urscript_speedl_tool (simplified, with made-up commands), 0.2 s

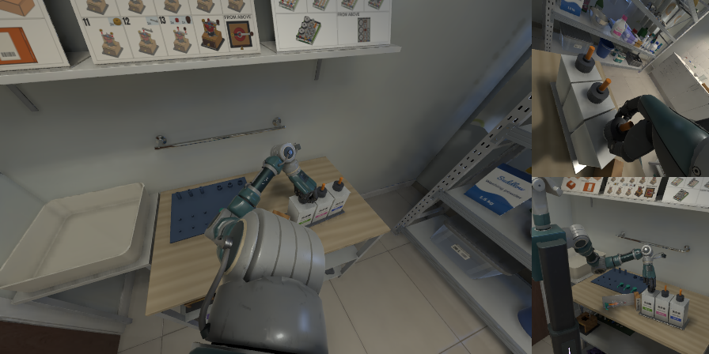R 159 588 468, 0 100 -2, 86 -1 -51, 38, tips 17 21 124, 24 74 126, 6 74 126, -10 43 56, -22 42 50. Base. Head -84 45. Camera 777, 0 71 70, 100 0 0

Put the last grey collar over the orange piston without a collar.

speedl(in_tool([-0.003, -0.005, 0.006, 0.02, -0.02, -0.09]), a=5)
rq_move(151)
set_thumb([0.000, -0.035, 0.005])
set_index([0.000, 0.025, 0.005])
set_middle([0.000, 0.025, 0.005])
set_ring([0.000, 0.000, 0.000])
set_little([0.000, 0.000, 0.000])
set_base([0.000, 0.000, 0.00])
set_head([0.00, 0.00])
